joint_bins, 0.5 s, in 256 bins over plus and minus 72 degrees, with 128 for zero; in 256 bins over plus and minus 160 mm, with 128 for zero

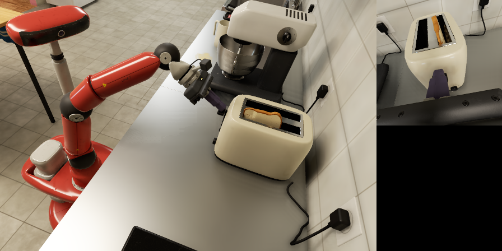R joints 38 12 72 58 -38 65 27, 602 100 1071, 85 -1 -53, -1 -100 0, 0. Torso joints 192. Camera 630 -462 1538, -15 68 -72, 94 32 11

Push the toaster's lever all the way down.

155 112 131 154 154 104 122 0 128
